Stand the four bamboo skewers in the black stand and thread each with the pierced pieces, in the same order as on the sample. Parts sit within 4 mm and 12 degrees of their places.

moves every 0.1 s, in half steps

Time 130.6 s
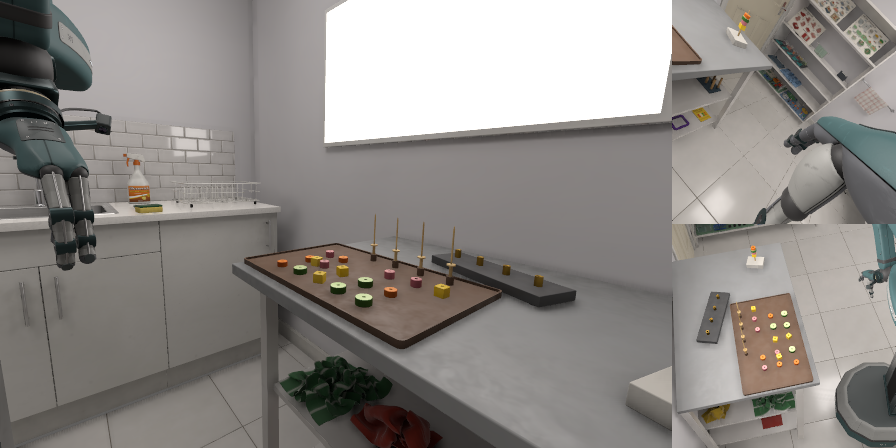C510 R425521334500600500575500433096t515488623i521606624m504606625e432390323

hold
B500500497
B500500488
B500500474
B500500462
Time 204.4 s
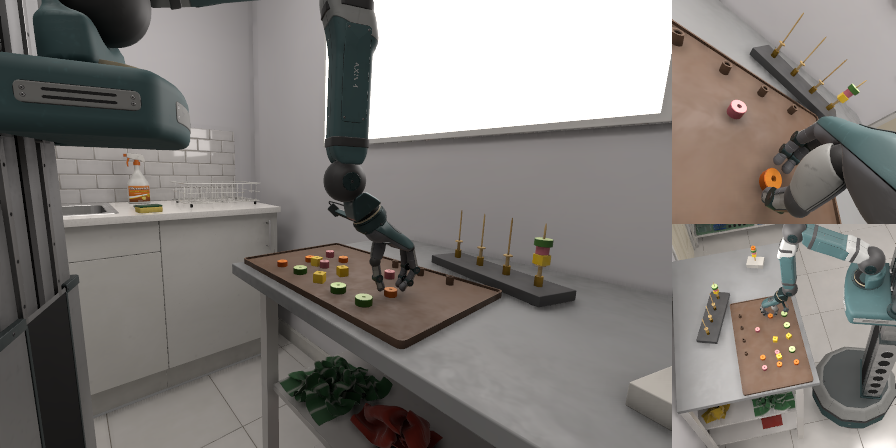C510 R528556403499600500595501530027t516526624i523568625m506567625e496415389

R500514500t500504500i500496500m500495500
R500506500i500496500m500495500
Rt499499500i500496500m500500499
Rt499500500i501500500m500499499
Rt500505499i500499500m500497499
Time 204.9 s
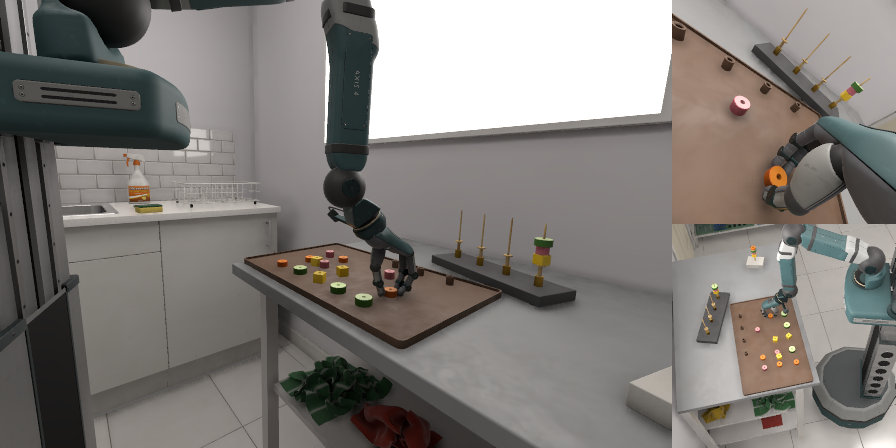C510 R528558403500600500595500530023t515526624i524564625m506564625e496417389

Rt501507498
R500498500t501506499
R500488500i500498499m500497499
R503478500
R518468500
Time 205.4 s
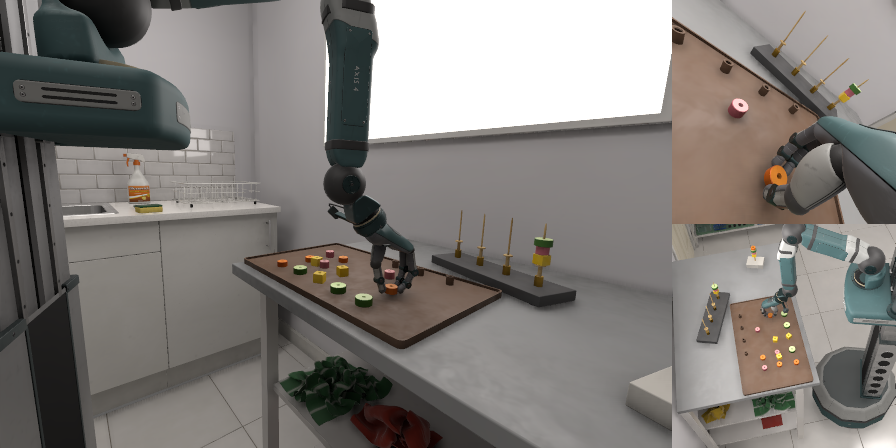C510 R529555403500600500595500530021t516528624i524564625m506564625e496415389

R535460502500502500500
R559450506500504500500
R578442506500504500500
R588438506500504500500
R590438506500504500500
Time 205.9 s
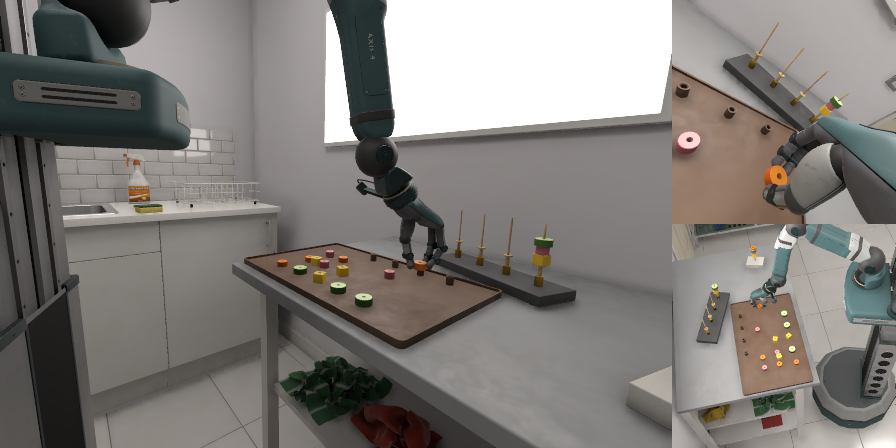C510 R545542405500600500596500527021t516528624i524564625m506564625e492405386

R590438506500504500500
R593440506
R596442507500504497500
R596444507
R596448507500504500500
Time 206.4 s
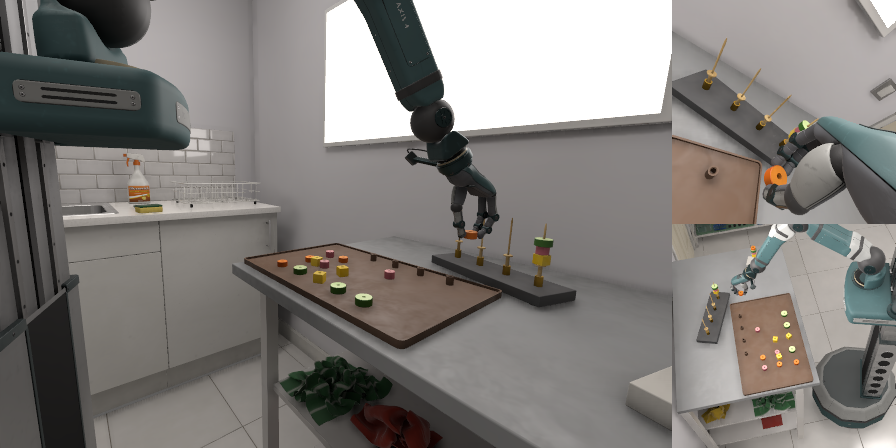C510 R571526406500600500597500524021t516528624i524564625m506564625e492403383

R599450507
R602452507
R599458507500502497500
R596466507
R590474506502502499500t501506499m500496499
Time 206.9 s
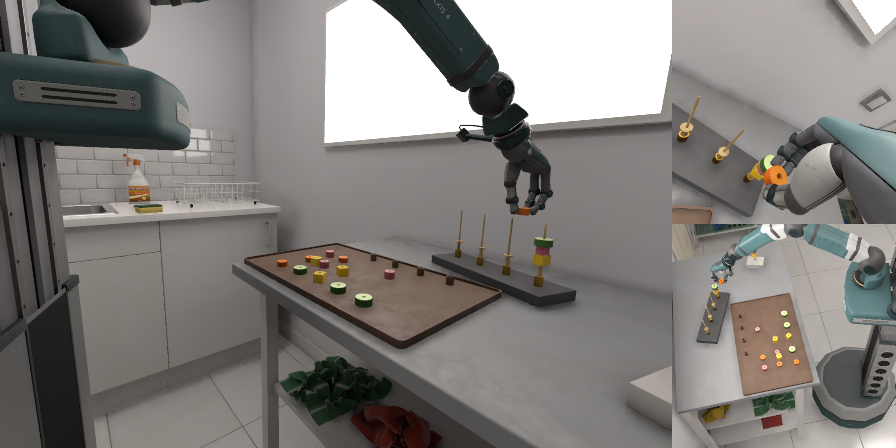C510 R597514408500600500598500522021t516528624i524564625m506564625e497414382

R571486504500502500500i499497500
R549496503t501507499
R525498502t500506499
Rt500505499i500498499m500497499
hold
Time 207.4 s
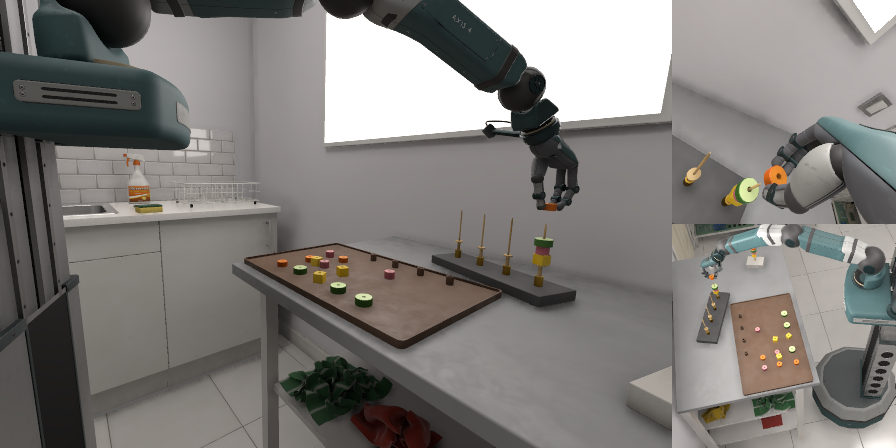C510 R608512409499600500598501521021t516528625i524564626m507563626e501427382

R500500500500500497500
R500500500
hold
R500502500
R500512500
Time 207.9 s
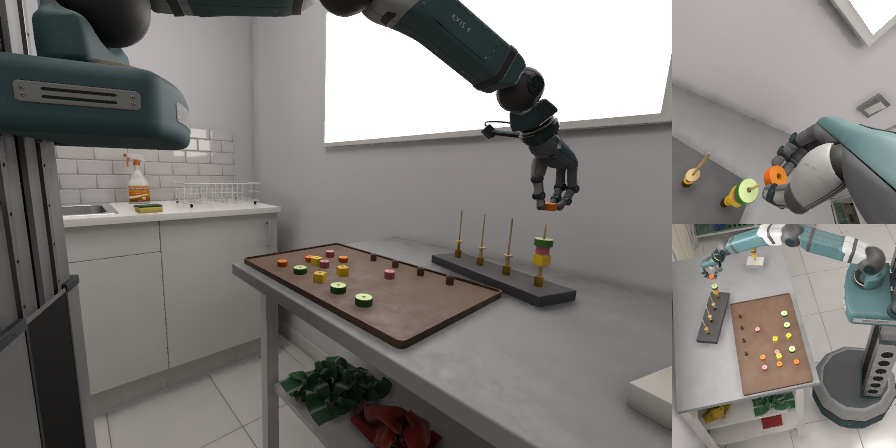C510 R608513409500600500598500521021t516528625i524564625m507563626e501427382

R500524503
R500528503
R500526503
R500522500
R499520498
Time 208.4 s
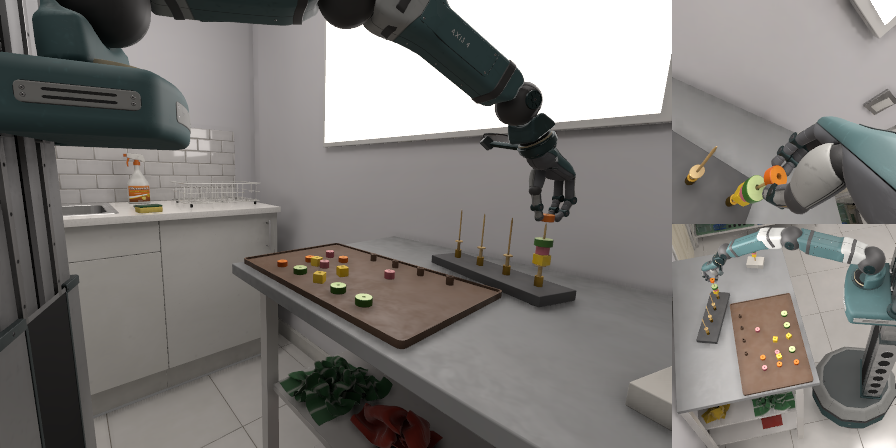C510 R608519410500600500598500521021t516528625i524564625m507563626e502431383

R500522500
R500526500
R500530500
R500530500t500504499i500499500m500498499
R500520500t500501500m500499500
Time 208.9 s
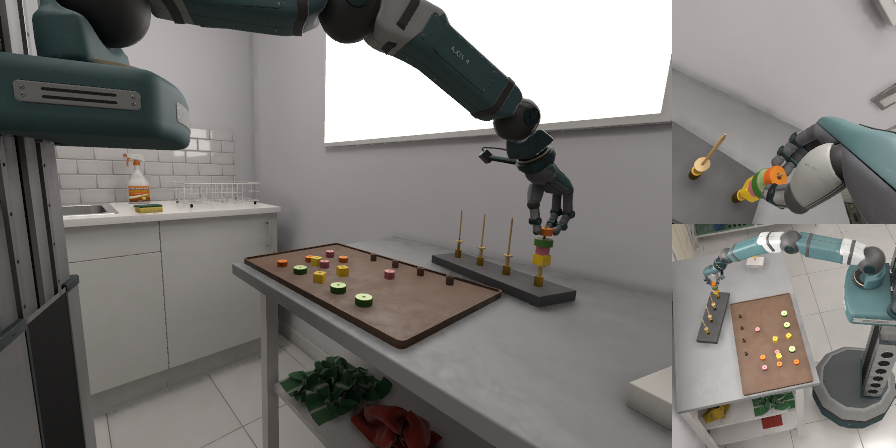C510 R608526410500600500598500521021t516528625i524564625m507563626e502437383

R500508500t500499500i500501500m500501500
Rt500497500i500503500m500503500
R500500500t500495500i500506500m500505500
Rm500507500
Rt500498500m500504500
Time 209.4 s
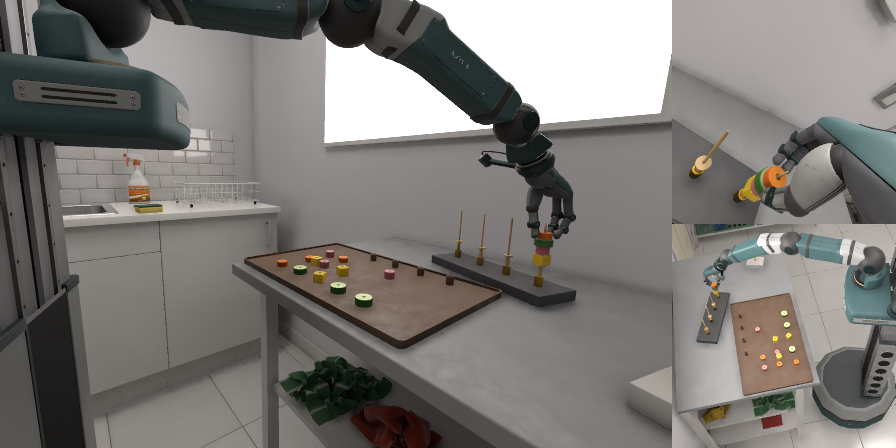C510 R608527410500600500598500521031t516523625i524569625m507569626e502438383

hold
R500496500
R500482500
R497466500
R493452501
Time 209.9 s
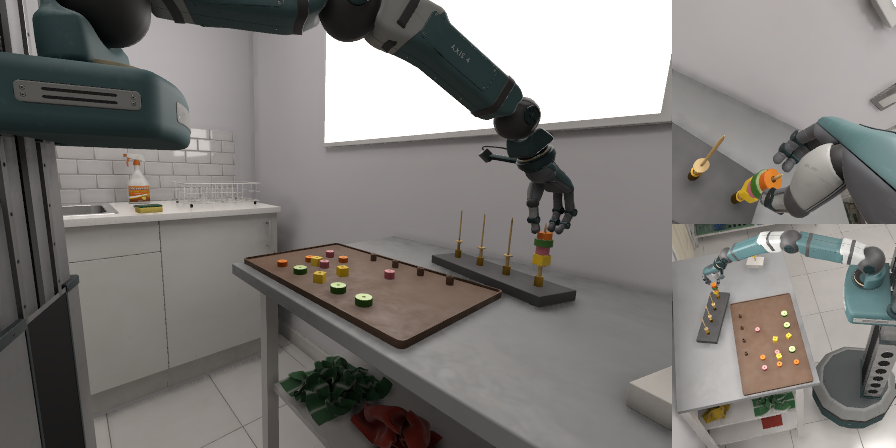C510 R608524410500600500598500521033t516523625i524570625m507571626e502434383

R482448507t500498500i499503500m500502500
R457458517500496503500
R429474524498494501500
R410492530500492500500
R401504534500492500500
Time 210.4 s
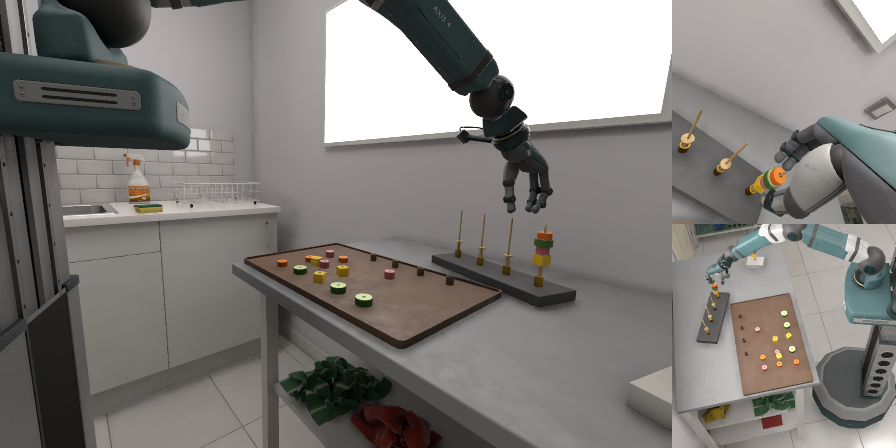C510 R594515414501600500597499525037t515521625i523573625m507572626e496413385

R398514537500490503500
R398520537500490503500
R398524537498488501500
R398526537498488501500
R400528536500488503500
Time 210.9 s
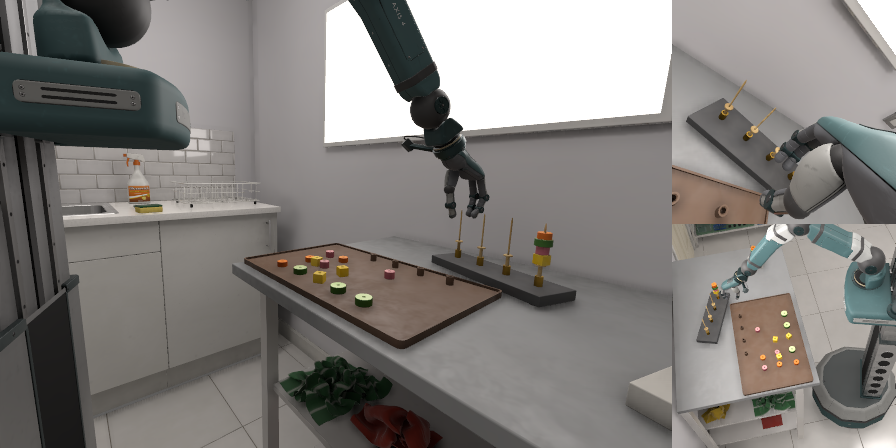C510 R567520424501600500594499535037t515521625i523573625m507572626e488400390

R401530537500488503500
R400530538500486500500
R398532537500486500500
R401532537501486502500
R401532537500484503500
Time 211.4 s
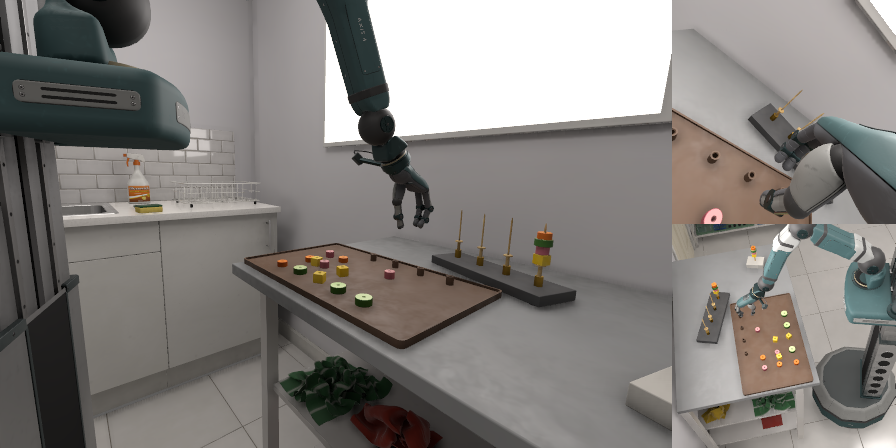C510 R540528433501600500588499547037t515521625i523573625m507572626e482397398

R401532537498482501500
R400534538500482500500
R398534537501482502500
R400534536501482502500
R401534537500480500500
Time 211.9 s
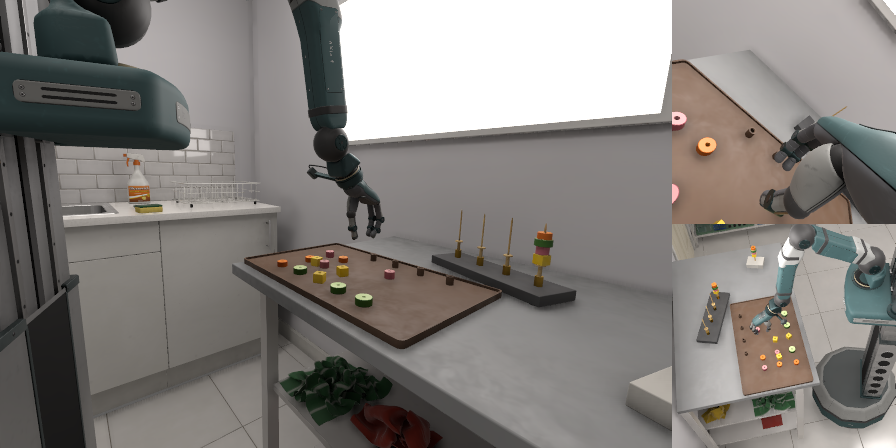C510 R514537442500600500579500561037t515521625i523573625m507573626e477399409

R401534537500478500500
R405530536500478500500
R413526533500480503500
R435520525501486502500
R456514516501490502500
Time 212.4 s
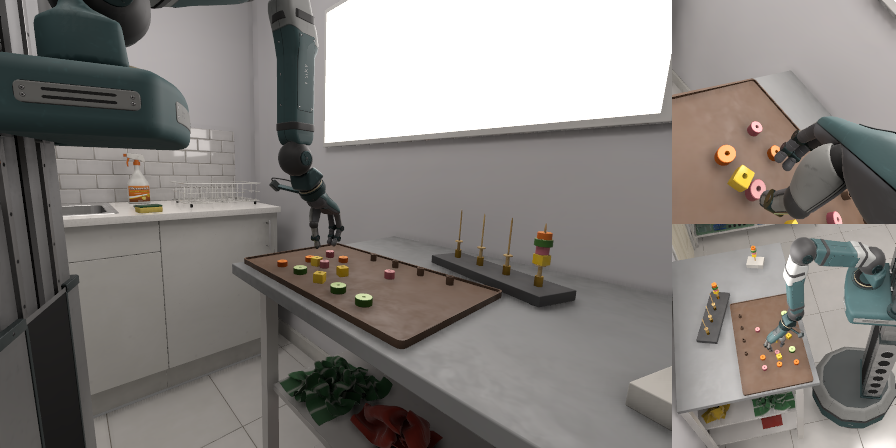C510 R492545450500600500567500574037t515521625i523573625m507573626e470404421

R476506509
hold
hold
hold
R498512510500498500500
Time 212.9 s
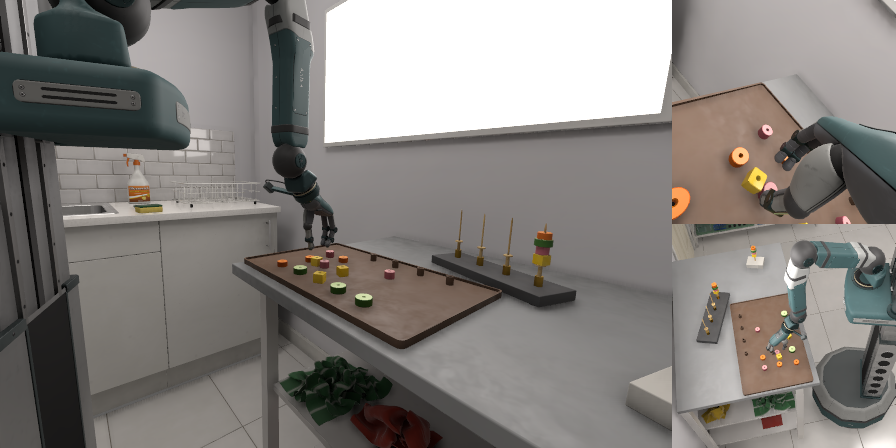C510 R489546452500600500565500576037t515521625i523573625m507573626e469405422

R494526515500496500500
R495538512
R496542508500498500500t500507500i500495500m500494500
R500538503
R500530500i500495500m500494500
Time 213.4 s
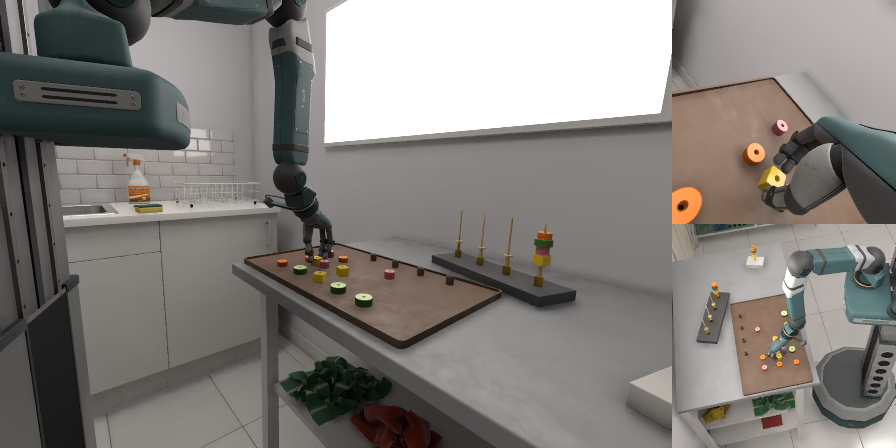C510 R488556454500600500564500577027t516527625i523569625m507567626e470414426

R500518500t500505500i500495500m500494500
Rt500505500i500495500m500494500
Rt499500500i500495500m500496499
Ri500495500m500499499
Rt500505498i500499499m499496498
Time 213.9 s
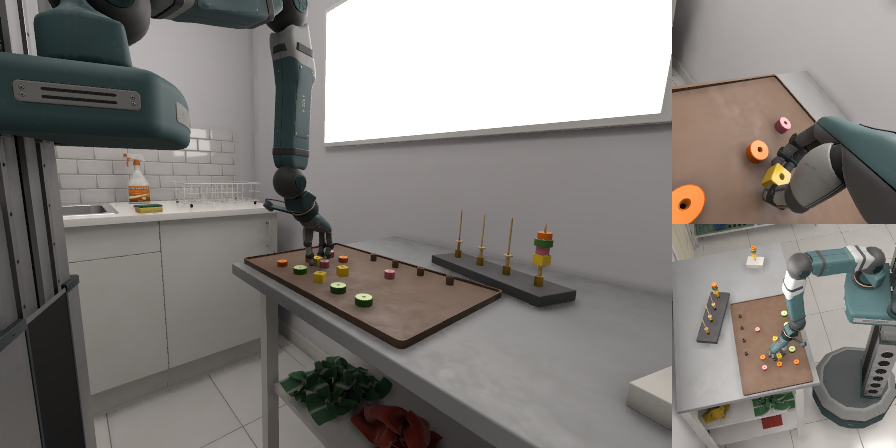C510 R488557454500600500564500577022t515527625i524563626m507564626e470416427

Rt501510498m499496499
Ri500500499
R502490499i500498500
R504478499t500507498m500495498
R517470496500504500500
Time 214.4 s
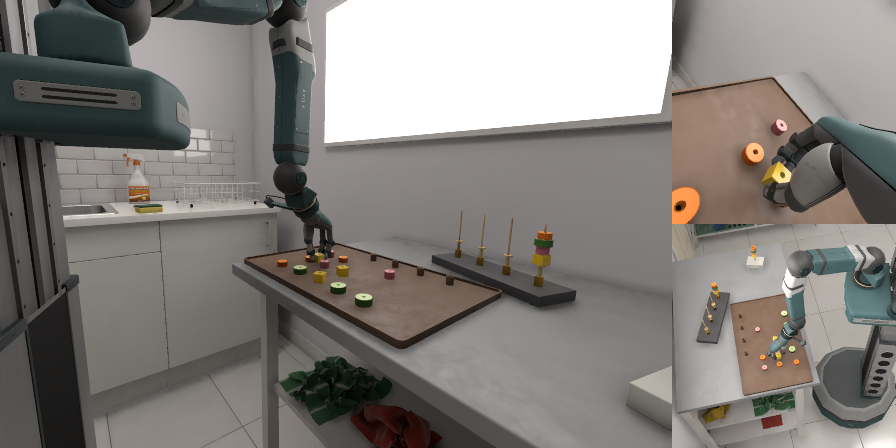C510 R488554454500600500564500577020t516530625i524565626m506564626e470414426

R536466491500508500500
R561458486500514500500
R580448481500518500500
R589446479500518500500
R593446478500518500500
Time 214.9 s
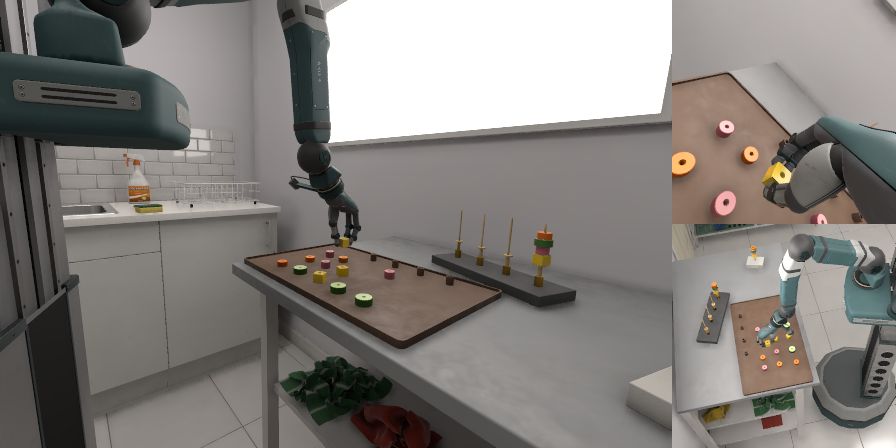C510 R507542450500600500574500567020t516529624i524564626m506564626e474404416

R597448477500518500500
R598448474500518500500
R598450474500516500500
R599452476499516498500
R601454474499514498500
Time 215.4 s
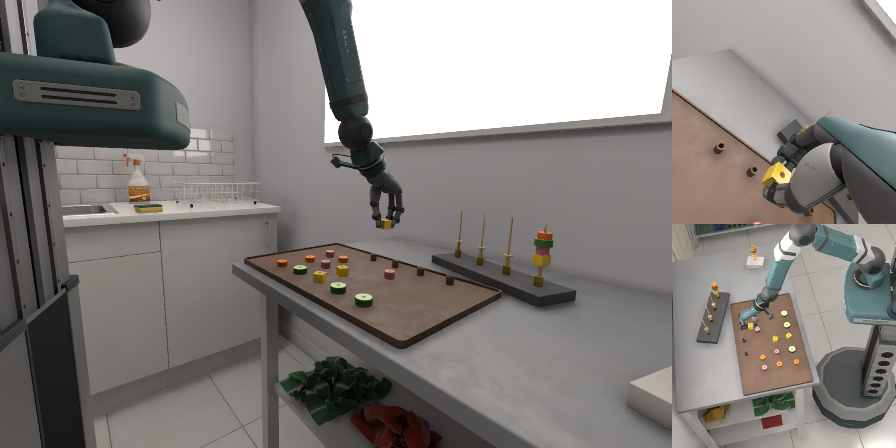C510 R533528444500600500584500554020t516529624i524564626m506564626e478397405

R601454474499514498500
R599456473500514500500
R599460473500514500500
R601462474500512500500
R603462475499512498500
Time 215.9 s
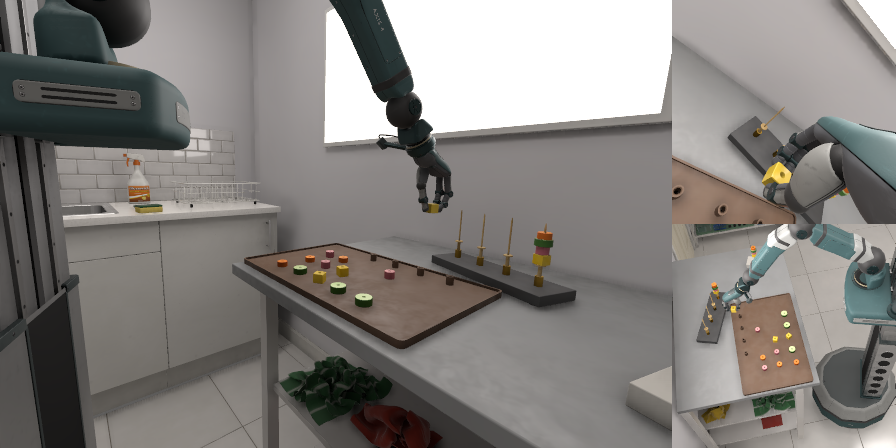C510 R560517438499600500590501544020t516529624i524564626m506564626e483398397

R603464475500512497500i499497499
R602470473502512499500
R603474475500510500500
R603480475499510498500
R599488476500508497500
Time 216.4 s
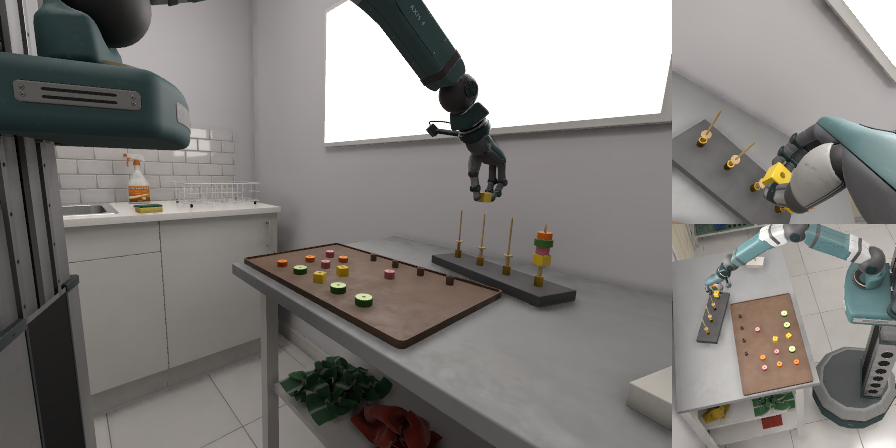C510 R588510431499600500594501535020t516529624i523564625m506564626e491408392

R590494478500508497500
R570502481
R547506488500504497500
R523504494
hold
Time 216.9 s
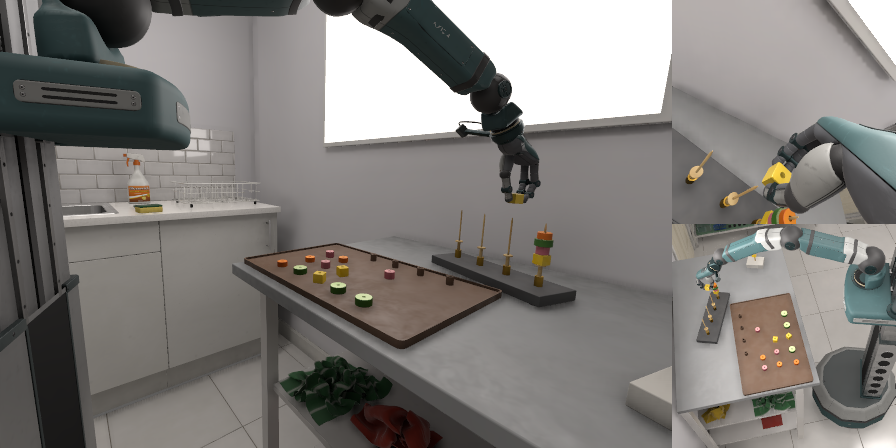C510 R601510428500600500595500531020t516529624i523564625m506564626e498423390

Rt499506499i500497499
hold
R500502500
R498514501
R497526503
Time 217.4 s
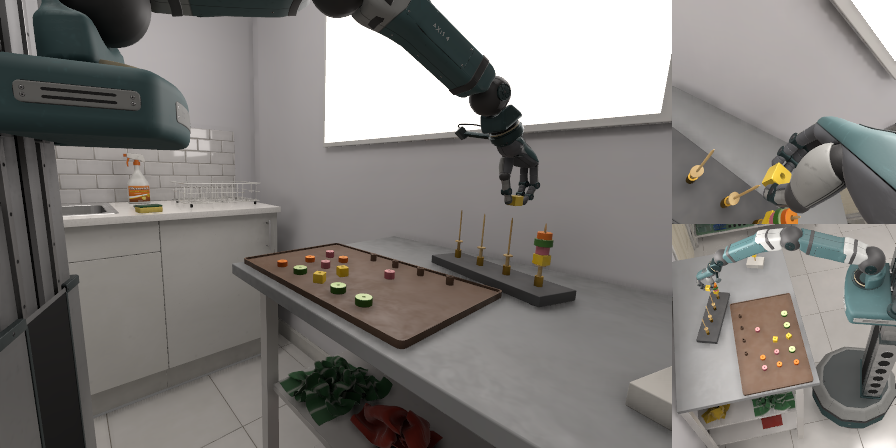C510 R601513428500600500595500531020t515529625i524563625m506563626e498423390

R498532504
R500530503500500500500
R500526500
R500520500
R500522500
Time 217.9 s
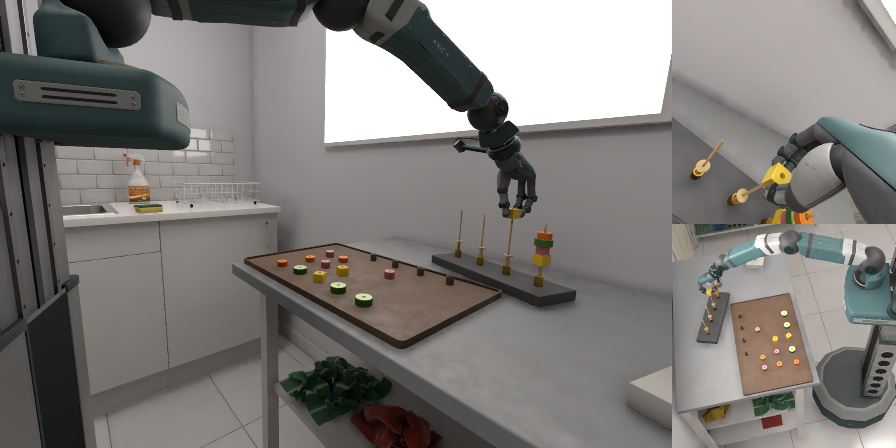C510 R601520429500600500595500531020t515529625i524563625m506563626e499428391

R500528500
R500542500
R500556500
R500564500
R500562500
